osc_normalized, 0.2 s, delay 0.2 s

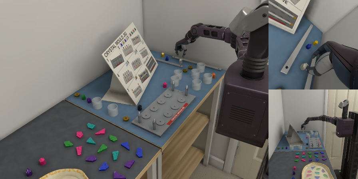R 503 -570 59, 0 0 -100, 97 -23 0, 17, tips 12 18 104, 13 60 106, 5 37 62, -8 34 55, -18 33 50. Base. Camera -2 722 759, 46 -69 -57, -85 -52 -6

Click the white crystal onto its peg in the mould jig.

[0.002, 0.001, -0.011, 0.000, 0.000, 0.000, 0.57, 0.000, 0.000, 0.000, 0.000, 0.000, 0.000, 0.000, 0.000, 0.000, 0.000, 0.000, 0.000, 0.000, 0.000, 0.000, 0.000, 0.000, 0.000]
